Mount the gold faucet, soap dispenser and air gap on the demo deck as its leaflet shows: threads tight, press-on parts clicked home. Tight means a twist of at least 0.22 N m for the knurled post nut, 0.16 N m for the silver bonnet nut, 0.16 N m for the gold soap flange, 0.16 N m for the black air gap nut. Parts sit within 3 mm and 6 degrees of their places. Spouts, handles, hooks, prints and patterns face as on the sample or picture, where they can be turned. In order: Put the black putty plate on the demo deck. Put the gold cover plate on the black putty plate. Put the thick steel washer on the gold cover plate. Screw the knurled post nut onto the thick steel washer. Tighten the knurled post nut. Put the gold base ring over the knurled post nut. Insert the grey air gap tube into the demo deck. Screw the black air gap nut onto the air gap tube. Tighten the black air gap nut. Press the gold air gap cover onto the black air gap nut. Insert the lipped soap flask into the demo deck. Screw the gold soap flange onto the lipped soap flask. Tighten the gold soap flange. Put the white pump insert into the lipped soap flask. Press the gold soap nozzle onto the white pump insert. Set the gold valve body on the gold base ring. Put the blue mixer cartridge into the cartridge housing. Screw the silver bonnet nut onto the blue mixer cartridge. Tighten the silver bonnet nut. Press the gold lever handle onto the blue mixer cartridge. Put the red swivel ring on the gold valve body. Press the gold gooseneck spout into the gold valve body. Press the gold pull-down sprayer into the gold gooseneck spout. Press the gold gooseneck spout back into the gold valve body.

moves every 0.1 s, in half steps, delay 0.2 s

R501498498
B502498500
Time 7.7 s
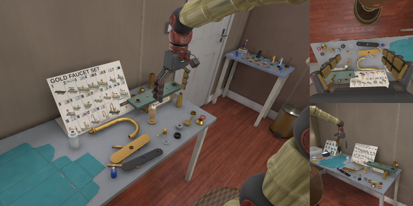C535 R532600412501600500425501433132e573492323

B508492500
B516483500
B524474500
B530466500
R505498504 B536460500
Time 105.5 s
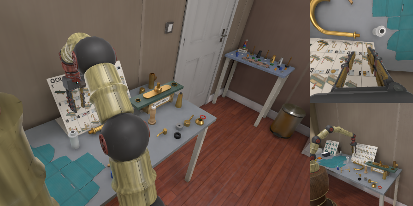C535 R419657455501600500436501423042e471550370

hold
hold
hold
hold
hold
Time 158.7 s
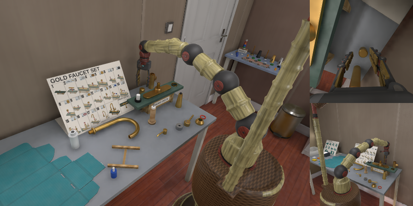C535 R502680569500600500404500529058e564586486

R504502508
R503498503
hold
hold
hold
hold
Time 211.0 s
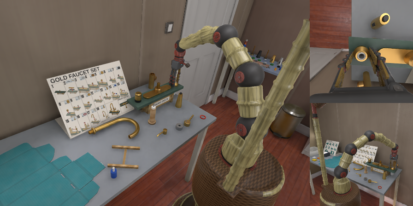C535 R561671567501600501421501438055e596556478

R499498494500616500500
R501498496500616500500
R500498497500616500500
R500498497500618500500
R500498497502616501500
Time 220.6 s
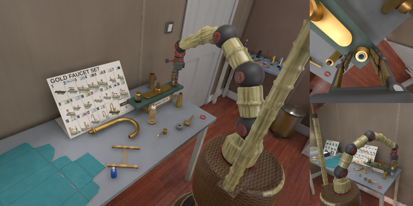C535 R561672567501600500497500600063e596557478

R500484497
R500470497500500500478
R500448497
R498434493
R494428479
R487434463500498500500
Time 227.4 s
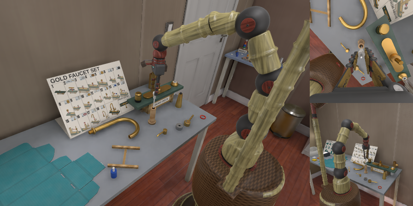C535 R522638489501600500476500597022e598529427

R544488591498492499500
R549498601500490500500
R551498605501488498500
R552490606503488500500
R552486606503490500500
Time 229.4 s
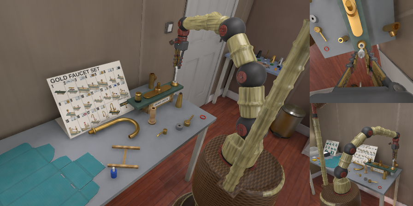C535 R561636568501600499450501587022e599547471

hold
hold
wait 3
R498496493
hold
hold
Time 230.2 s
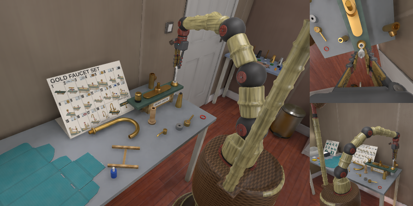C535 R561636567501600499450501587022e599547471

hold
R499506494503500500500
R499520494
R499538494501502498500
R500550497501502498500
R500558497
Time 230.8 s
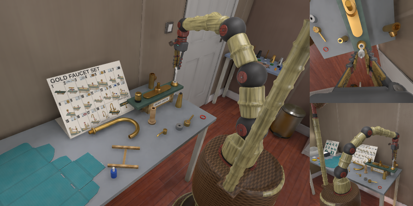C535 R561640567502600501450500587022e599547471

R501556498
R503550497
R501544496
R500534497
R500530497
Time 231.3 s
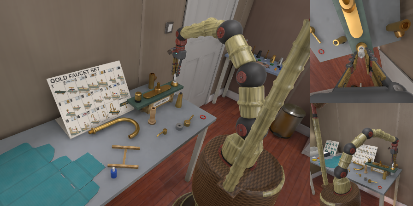C535 R561655567502600501450500587022e597551474

R501532496
R501538496
R500528497
R498516496
R498504496
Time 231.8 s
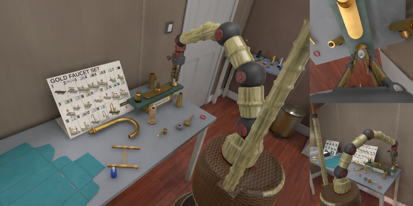C535 R561663567502600501450500587022e597554476

hold
hold
R500498497500500500500
hold
hold
hold
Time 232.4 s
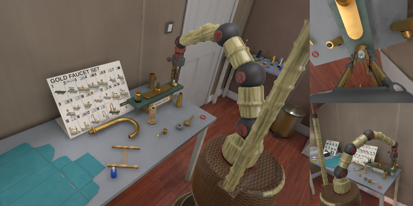C535 R561664567502600501450500587022e597554476

R500498497500500500515
hold
hold
hold
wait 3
R500494497
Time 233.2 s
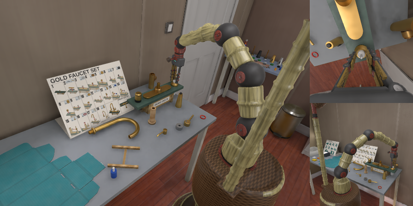C535 R561665567502600501450500587038e597554476

hold
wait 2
R500488497
R499476494500500500503
R499454494
R498438493
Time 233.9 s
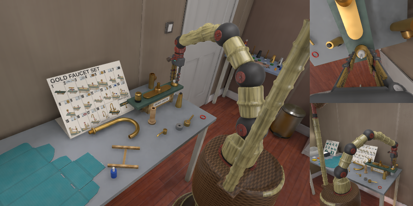C535 R561664567502600501450500587037e597553475

R496434483500498500500
R494446466
R489470441500496500500
R484492419500494500500
R481516404500492500500
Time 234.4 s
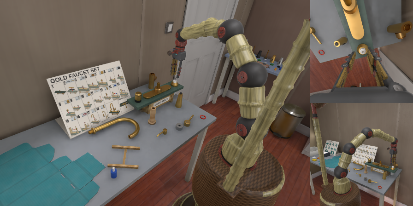C535 R560650563502600501450500586040e598546468

R481528398500490500500
R483538395499490502500
R486538395497492500500
R487536393497494500500
R487536393497492500500
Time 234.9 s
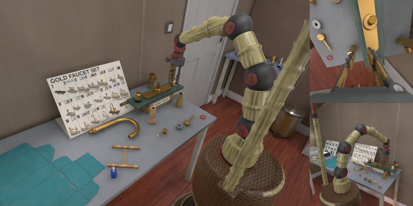C535 R554658536502600502442500582040e599539453

R489536395499492502500
R487536396500492500500
R487538396500492500500
R486538398497492500500
R486538398497492500500
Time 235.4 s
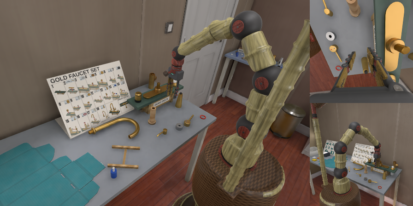C535 R550668509502600502437500578040e599535440

R487536396497492500500
R487536396499492502500
R487536396497492503500
R488534402497492500500
R490534409497492500500
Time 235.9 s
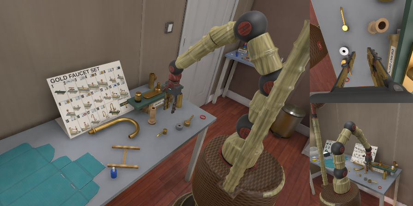C535 R545678483501600502431500573040e599534430

R490528424499494502500
R493524440497496503500
R496514461
R498508477499498502500
R499502492
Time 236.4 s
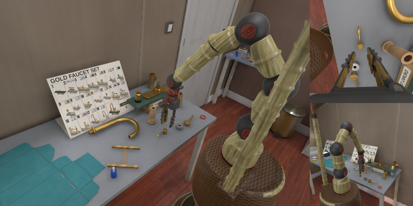C535 R543685465501600501428500569040e597535425

hold
hold
hold
hold
hold
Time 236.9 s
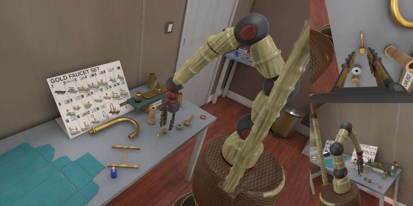C535 R542686463501600501427500569040e596535425

hold
hold
hold
R504498501
R506498502
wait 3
R497508500
R494520501
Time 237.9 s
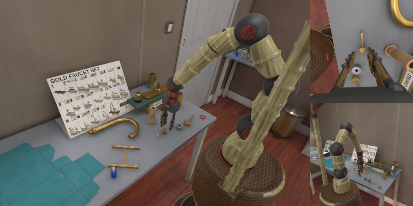C535 R543686464501600501427500569040e596535425

R496536499
R497544500500500500477
R500536500
R501524498
hold
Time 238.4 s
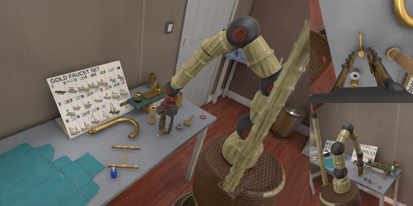C535 R541696464501600500427501569040e590539430

hold
R503496500
R503498500500500500480
hold
hold
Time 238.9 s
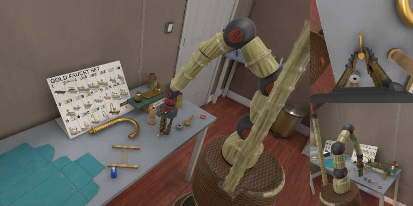C535 R541697464501600501427500569024e589540430

hold
hold
hold
hold
hold
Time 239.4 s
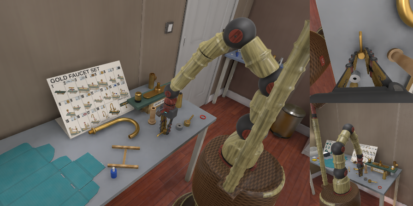C535 R541697464501600501427500569023e589540430

R503486500
R503474503
R504462511499496502500
R506460524499490502500
R512458549500480500500
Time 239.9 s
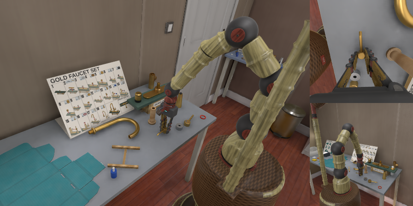C535 R541693464501600500427500568023e592538429

R514460571500470500500
R516460584500462500500
R517462589501460498500
R517458589501460498500
R517456589501460498500
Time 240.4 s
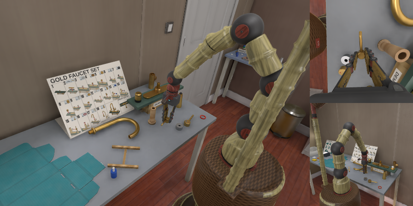C535 R545683482500600500412500547023e596536433

R517452592502460501500
R519450593502460501500
R519450593503460500500
R518454591501460498500
R517456592501460498500
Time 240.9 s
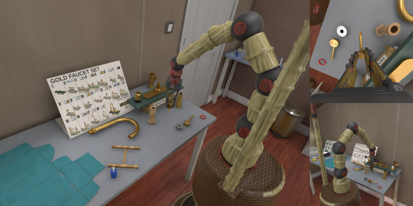C535 R549672505500600500401500513023e599536440

R517458592500460500500
R519458593502460501500
R518456591503460500500
R518450591503460500500
R518448588503460500500
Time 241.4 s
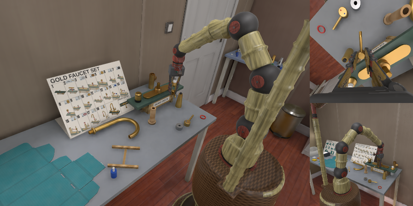C535 R554662529500600499403500478023e599538451

R518450588502460501500
R517454589502462501500
R516466591500462500500
R515482588501464498500
R514498577503470500500
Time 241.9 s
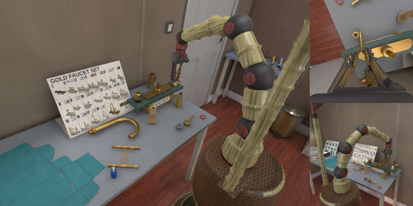C535 R558650552500600499416500446023e599543463

R511504561503478500500
R508506540503486500500
R504504524503490500500
R501500508
hold
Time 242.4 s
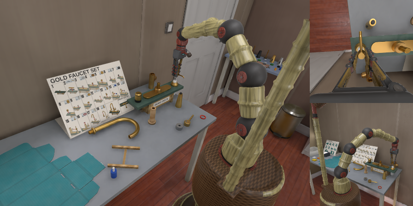C535 R561652567501600500428500431023e598550473

hold
hold
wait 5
R499496494
hold
R498494496
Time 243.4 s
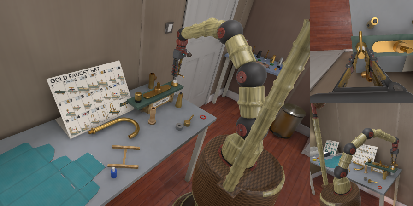C535 R561652568501600500428501431023e598550473

hold
R500496497
hold
R500504497
R500510500
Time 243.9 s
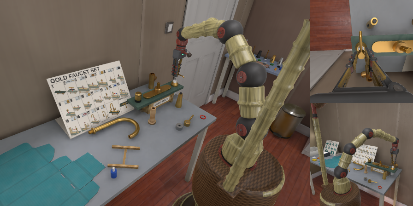C535 R561652567501600500428501431023e598550473

R501516498500502500500
R501514498
R500516497
R500516497
R500518497
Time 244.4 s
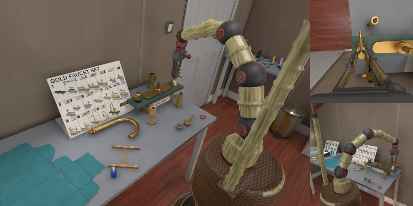C535 R561656568500600500427501431023e598551474

R501522496
R500524497
R501524496
R501528496
R501530496
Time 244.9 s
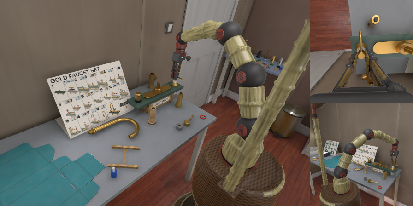C535 R561658568500600501427501431023e597552475

R501530496
hold
R500520497
hold
hold
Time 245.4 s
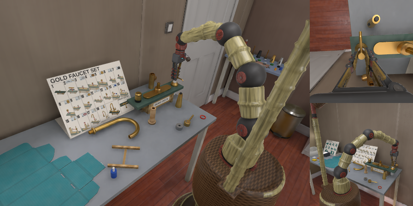C535 R561659568501600501427501431023e597553476

R500514497
R501508496
R501504496
R501500496
hold
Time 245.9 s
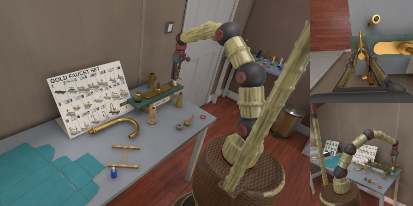C535 R561659568501600500427501431022e597553475

R501498496
hold
hold
R501498496500500500519
hold
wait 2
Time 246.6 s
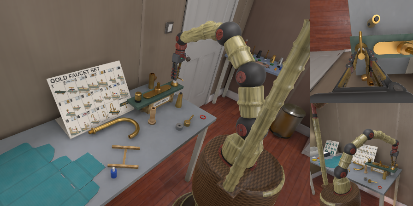C535 R561659568501600501427501431022e598552475

R500496497
hold
hold
hold
hold
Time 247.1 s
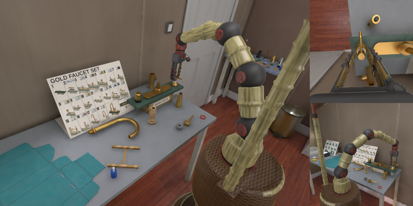C535 R561659568501600500427501431042e598552475

hold
R500486497
R501474496502500501520
R500452497
R498440496
R489438501501504498500
R475450505500506497500
R455476510500512500500
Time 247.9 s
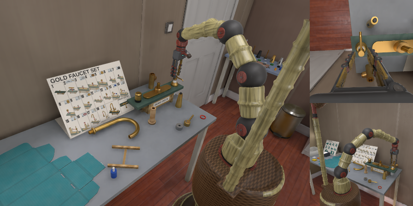C535 R561650568500600501427501431045e598549472

R439502511500516500500
R428524505500520500500
R425536500500522500500
R436536496500520500500
R451528496500516503500
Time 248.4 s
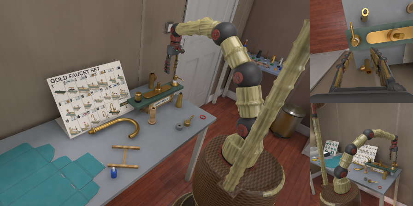C535 R545650570501600501418501443062e590556477

R468518494500510503500
R483510496502506501500
R491502498
hold
hold
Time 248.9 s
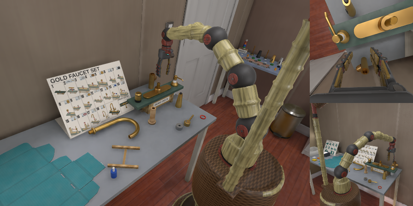C535 R537655570501600501413501451062e585560479

hold
hold
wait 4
B502496500
B508485500
B516471500
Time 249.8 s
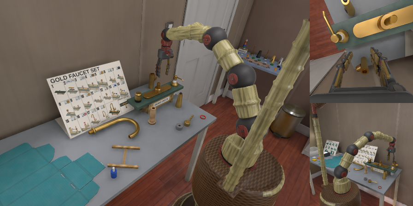C535 R537656570501600501413501451062e586560479

B523461501
B525457501
R503498500 B522462501
B515474500
hold
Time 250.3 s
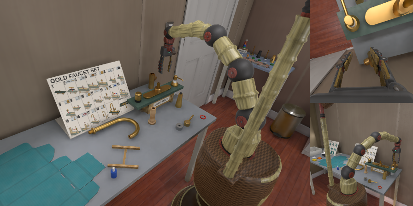C535 R544657593501600500413501451062e592560499

hold
hold
hold
hold
hold
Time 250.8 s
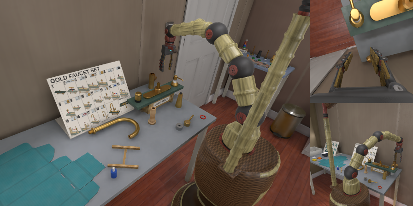C535 R544655592501600501413501451062e593560501

R501496498
hold
hold
hold
R491498498500502500500
